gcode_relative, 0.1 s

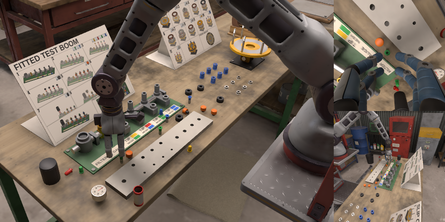R 724 256 871, 0 0 -100, -73 68 0, 25, tips 18 -20 146, 18 20 147, -18 20 147, -18 -20 147. Base. Camera 162 734 1576, 48 -63 -61, -78 -63 3

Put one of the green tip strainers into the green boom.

G91 G1 X2.2 Y-0.6 Z-9.2 A0.0 B0.0 C0.0 S24.9
